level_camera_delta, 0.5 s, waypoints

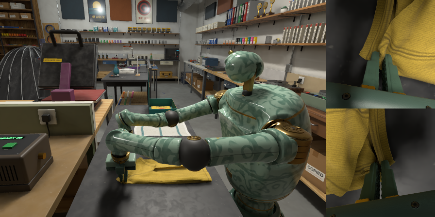R -166 530 761, 2 98 -20, -100 0 -9, 5. L -155 529 647, -1 98 21, 100 -1 7, 7. Base. Camera 1349, 1 32 95, 100 -2 0

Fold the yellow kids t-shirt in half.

R523471502500500500495 L523470500500500500499 B500500500
